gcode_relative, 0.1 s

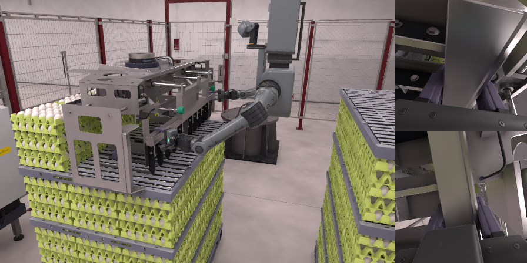R 559 -498 1367, 92 40 0, 0 0 100, 50. L 557 496 1367, 92 -40 0, 0 0 100, 49. Base. Camera -71 1787 1875, 29 -90 -33, -95 -30 0

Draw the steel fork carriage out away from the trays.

T1 G91 G1 X-19.8 Y-0.6 Z0.4 A0.0 B0.0 C0.0 S38.5
T2 G91 G1 X-20.0 Y-0.5 Z0.0 A0.0 B0.0 C0.0 S38.4
